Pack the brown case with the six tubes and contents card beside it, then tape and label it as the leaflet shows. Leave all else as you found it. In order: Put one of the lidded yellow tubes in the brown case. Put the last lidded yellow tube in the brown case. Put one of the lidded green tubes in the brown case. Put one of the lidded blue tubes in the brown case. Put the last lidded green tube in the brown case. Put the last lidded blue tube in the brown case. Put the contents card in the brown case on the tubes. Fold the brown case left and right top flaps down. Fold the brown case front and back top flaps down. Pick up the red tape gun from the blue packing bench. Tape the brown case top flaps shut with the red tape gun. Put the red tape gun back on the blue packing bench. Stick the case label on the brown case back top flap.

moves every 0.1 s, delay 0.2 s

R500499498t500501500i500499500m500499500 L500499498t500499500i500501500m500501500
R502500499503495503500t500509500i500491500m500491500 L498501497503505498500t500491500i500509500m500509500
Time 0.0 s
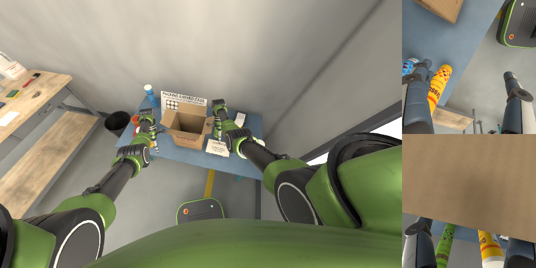C560 R532719382500600500485500599126t500425646i512574647m488574647e541633319 L423719366500600500514500401126t500575645i512426647m488426647e432633302

R504501500507487508500t500512500i500488500m500488500 L494502496509513496500t500488500i500512500m500512500
R509499497512477512500t500511500i500489500m500489500 L490503491515523494500t500489500i500511500m500511500
R513495492516468514500t500510499i500490499m500490499 L487500483519532493500t500489500i500511500m500511500
R520488486519462512500t500511500i500490500m500490500 L486494471519538494500t500489500i500511500m500511500
R526482481520458508500t500507501i500495501m500495501 L487488461518541496500t500493501i500505501m500505501
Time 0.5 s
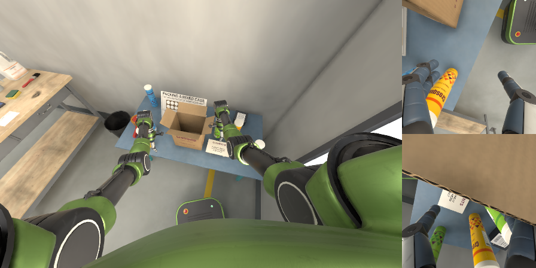C560 R533719382490599508469489595106t500437646i512561647m488561647e543638313 L421720365506599510498510401107t500563646i512439647m488439647e432639295

R531477482519456502500t500502500i500498500m500498500 L489484452515543499500t500499500i500502500m500502500
R534473487518454497500t500505500i500496500m500496500 L491482446512544502500t500497500i500503500m500503500
R536472498515454492500t500514500i500489500m500489500 L492483443509545506500t500487500i500511500m500511500
R538472509512454489500t500501500i500499500m500499500 L493485441506546509500t500499500i500501500m500501500
R539474520508454486500 L492488442503547512500t500489500i500508500m500508500
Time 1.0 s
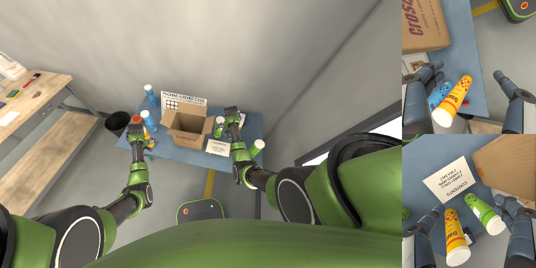C559 R544711378473594522423465553088t500447646i512552647m488552647e549653290 L415715349522594524443533424090t500554646i512447647m488447647e434655268

R541477527504454484500t500493499 L491491445500547514500t500505499i500496499m500496499
R541480533499454481500i500502499m500502499 L488493448497547516500
R541481536495456479500 L486494451494546518500
R537483535494461480500 L485494457493541518500
R532484529494469482500 L486493465493534516500i500499500m500499500
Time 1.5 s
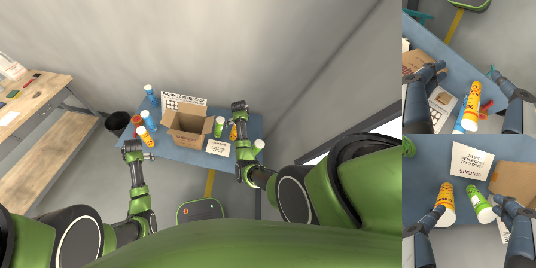C559 R561701387481597512402482489088t500447645i512552647m488552647e552653291 L410710326518598512404520480084t500551646i512449647m488449647e440660242

R523488520495478487500 L489494475494524512500t500501500
R514492512497487492500 L493495484496514508500
R506495505499494496500 L496497491498507505500
hold
R500499500500499499500
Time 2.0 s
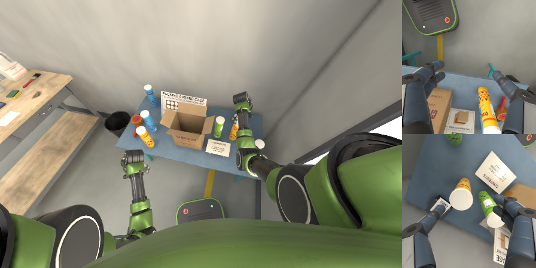C559 R573696397499600500411499454088t500447645i512552646m488552646e553647302 L405708314501600500402501519088t500553645i512448646m488448646e444659227

hold
L500500499
R500499499
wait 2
R500498498
R500498497 L500499498
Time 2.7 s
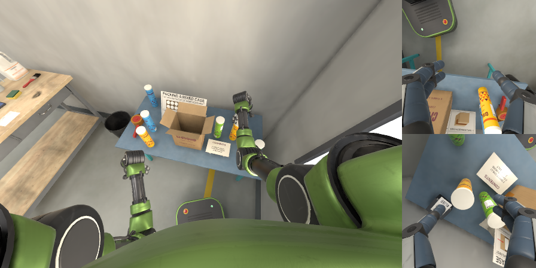C559 R573696397500600499412500452088t500447645i512552646m488552646e553646303 L404708313500600499402500520088t500553645i512448646m488448646e444659226

hold
hold
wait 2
R500497499 L500497499
R500491499e500490501 L500491499e500491501
R500484499e500483501 L500485499e500484501
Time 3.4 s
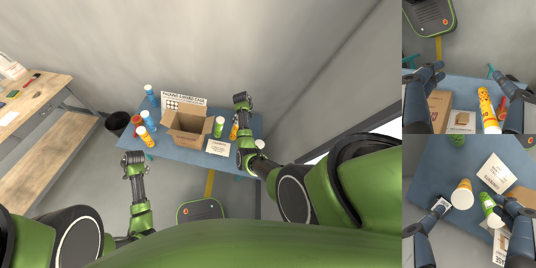C559 R573696397500600499412500453088t500447645i512552646m488552646e553647302 L405708313500600499402500520088t500553645i512448646m488448646e444659226

R500481499e500480501 L500482499e500481501
R500487498e500486501 L500488498e500487501
hold
L500498499
hold
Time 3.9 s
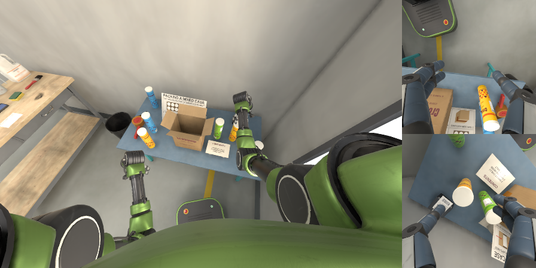C559 R573696397500600499412500453088t500447645i512552646m488552646e553647302 L405708313500600499402500520088t500553645i512448646m488448646e444659226

hold
hold
hold
B501501499
R500499499 B505506494
B511515486
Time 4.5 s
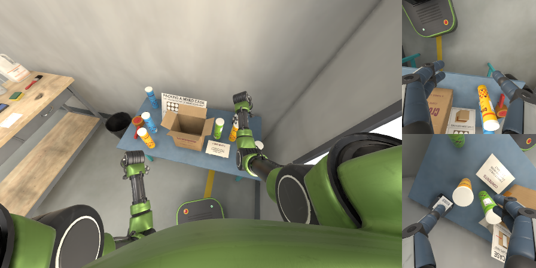C559 R573696396500600499412500453088t500447645i512552646m488552646e553647302 L405708313500600499402500520088t500553645i512448646m488448646e444659226

B518525477
L495502501500500499500 B525534469
B531540463
B535546458
B538549454
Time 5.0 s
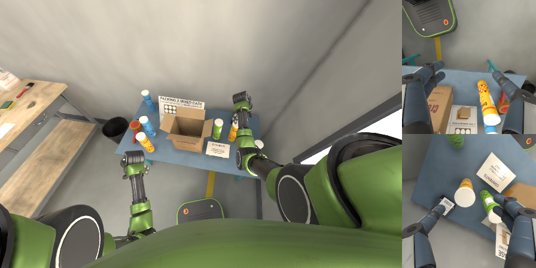C559 R572696397499600500412499452088t500447645i512552646m488552646e551646304 L403708314499600500402499520088t500553645i512448646m488448646e442659228

B540551451
B540551451
B538550452
B536546456
B532541461
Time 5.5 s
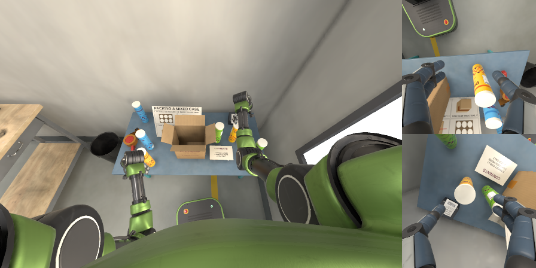C559 R574696397500600499412500453088t500447645i512552646m488552646e554646303 L405708313500600500402500520088t500553645i512448646m488448646e445659226

B527535467
B520528474
B514519482
B507509491
hold
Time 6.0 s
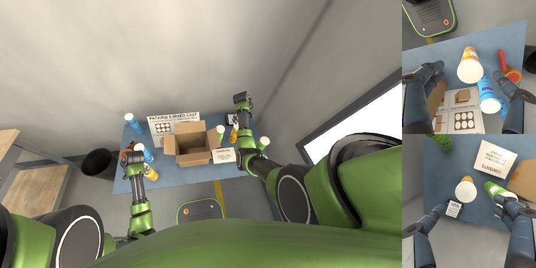C560 R574696396500600499412500453088t500447645i512552646m488552646e555647301 L405708312500600499402501520088t500553645i512448646m488448646e446659225

hold
hold
hold
hold
hold
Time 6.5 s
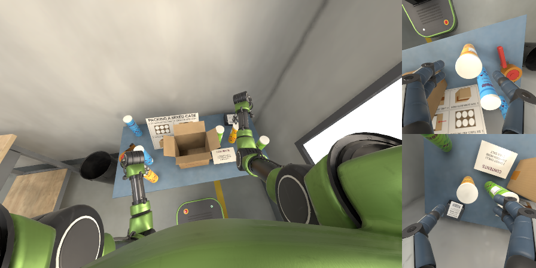C559 R573695397500600499412499453088t500447645i512552646m488552646e552647303 L404708313500600500402500520088t500553645i512448646m488448646e444659226

hold
hold
hold
hold
hold
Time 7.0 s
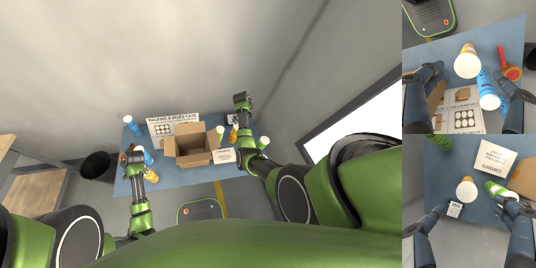C559 R574696396500600499412500453088t500447645i512552646m488552646e554646302 L405708313500600499402500520088t500553645i512448646m488448646e445659226

hold
R503511503
R507522505501501500500
R510530506
R511529505
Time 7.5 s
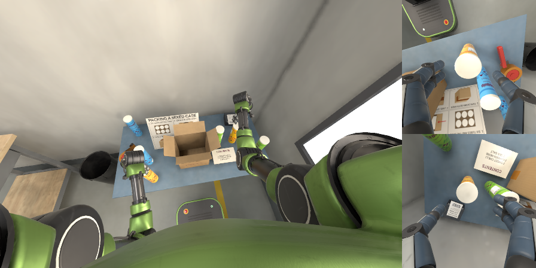C559 R574697397500600499412500452088t500447645i512552646m488552646e554646303 L405708313500600500402500520088t500553645i512448646m488448646e445659226

R508522504
R504513502
R501506500
hold
hold
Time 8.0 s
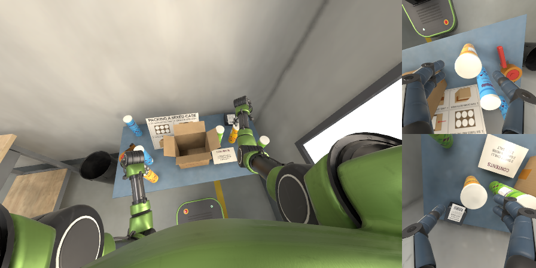C559 R577707399500600500412500453088t500447645i512552646m488552646e554645305 L404708313500600500402500520088t500553645i512448646m488448646e444659226

hold
hold
R497507498
R494515498
R492523498
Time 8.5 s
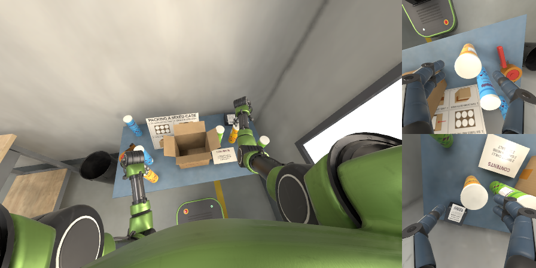C559 R577708399500600500412500453088t500447645i512552646m488552646e555645305 L404708313500600500402500520088t500553645i512448646m488448646e445659226

R493527498
R495528498
R497526499
R499520499
R500514499
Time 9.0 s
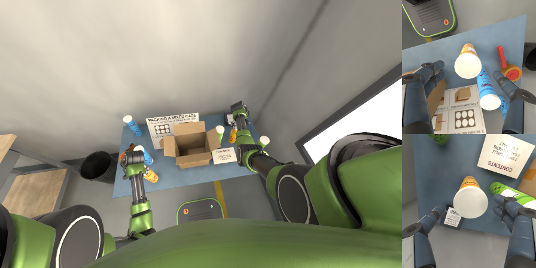C559 R575718399500600500412500453088t500447645i512552646m488552646e554644306 L404708313500600500402500520088t500553645i512448646m488448646e445659226

hold
hold
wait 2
Rt500509500i500491500m500491500
Rt500512500i500487500m500487500
Rt500512500i500487500m500487500
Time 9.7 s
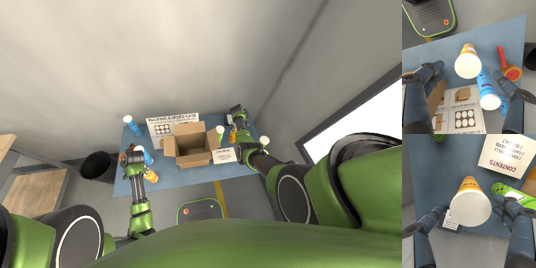C559 R575723399500600500412500453088t500447645i512552646m488552646e554643308 L404708313500600500402500520088t500553645i512448646m488448646e445659226

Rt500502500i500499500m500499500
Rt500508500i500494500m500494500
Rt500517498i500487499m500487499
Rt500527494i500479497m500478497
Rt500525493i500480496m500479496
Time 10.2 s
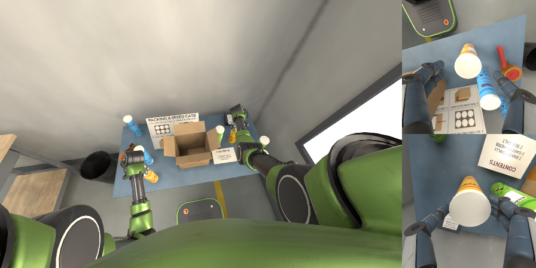C559 R575723399500600500412500453066t500458645i512541646m488541646e554643308 L404708313500600500402500520088t500553645i512448646m488448646e445659226

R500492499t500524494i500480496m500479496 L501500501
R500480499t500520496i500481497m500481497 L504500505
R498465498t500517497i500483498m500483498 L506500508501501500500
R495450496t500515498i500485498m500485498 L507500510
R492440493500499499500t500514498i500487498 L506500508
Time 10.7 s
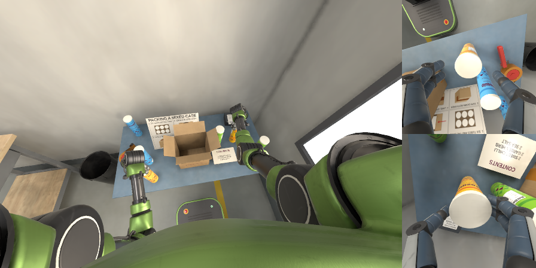C559 R575721399500600500412500453058t500463645i512538646m488539647e554644307 L405708313500600499402500520088t500553645i512448646m488448646e444659226

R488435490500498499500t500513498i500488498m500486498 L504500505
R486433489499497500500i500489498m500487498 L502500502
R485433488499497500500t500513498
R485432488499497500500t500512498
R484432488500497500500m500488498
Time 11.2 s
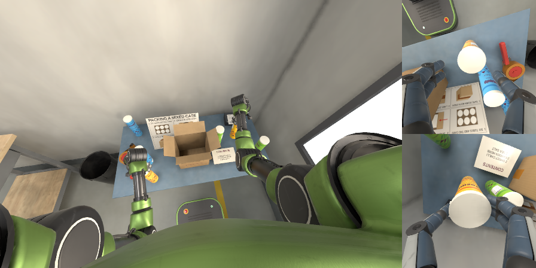C559 R571698397501600501412501452058t500463645i512537647m488539647e552647301 L407708317500600500402500521088t500553645i512448646m488448646e443659228

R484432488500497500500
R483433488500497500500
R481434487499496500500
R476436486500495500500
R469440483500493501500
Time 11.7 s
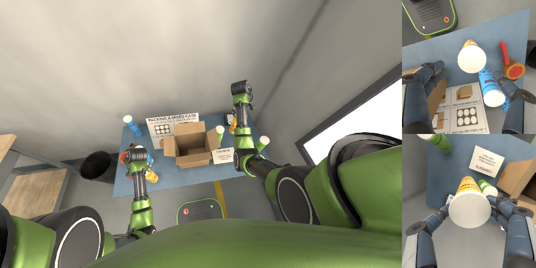C559 R565670392501600501415501448058t500462645i512537646m488538647e550647302 L407708317500600500402500521088t500553645i512448646m488448646e443659229

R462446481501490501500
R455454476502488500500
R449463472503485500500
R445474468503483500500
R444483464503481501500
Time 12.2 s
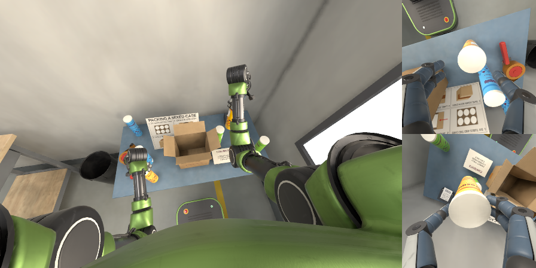C559 R551646386500600502421502439058t500462645i512537646m488538646e545644306 L407708317500600500402500521088t500553645i512448646m488448646e443659228

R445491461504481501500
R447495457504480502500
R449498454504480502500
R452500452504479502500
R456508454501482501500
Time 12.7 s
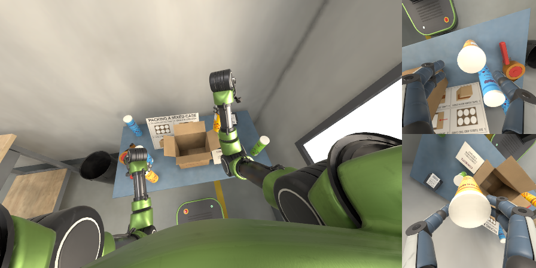C559 R528639372498600508440506420058t500462645i512537646m488538646e536648298 L407708317500600500402500521088t500553645i512448646m488448646e444659229

R462520460496486499500
R471528470492491497500
R480531480490495496500
R488526489492498497500
R493517494494500498500
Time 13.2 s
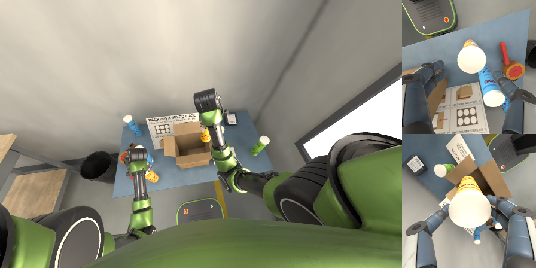C559 R509644355497600507461505408058t500462645i512537646m488538646e533653285 L407708317500600500402500521088t500553645i512448646m488448646e444659229

R497508497
R499503497499500500500
R501500498
hold
hold
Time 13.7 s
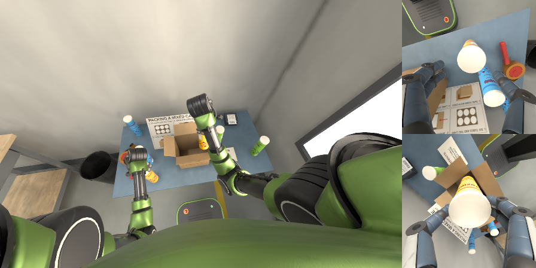C559 R506651352500600498462499408058t500462645i512537646m488538646e533654282 L407708317500600500402500521088t500553645i512448646m488448646e444659229

hold
hold
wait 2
R501499499
hold
hold
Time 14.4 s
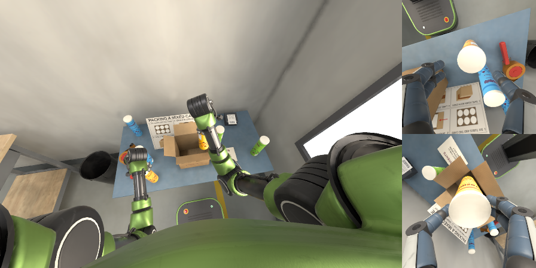C559 R506652352500600499462499407058t500462645i512537646m488538646e533654282 L407708317500600500402500521088t500553645i512448646m488448646e444659229

R498506501499499501500 L498507498
R496513504 L495515497
R495525504 L494523496
R497535502499500500500 L495526496
R498547501499503499500 L497527497500500500500
R498554501499507499500 L499526498
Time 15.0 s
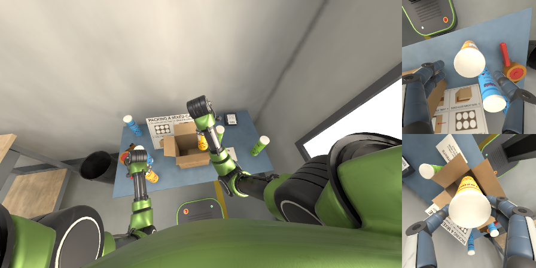C559 R504657354499600498463497407058t500462645i512537646m488538646e534654282 L406714316500600500402500521088t500553645i512448646m488448646e444659229

R498561501498510498500 L500520498
R498564502498513497500 L500514499
R498566502498514496500 L500507499
R497567502499515496500
R497567502499515496500
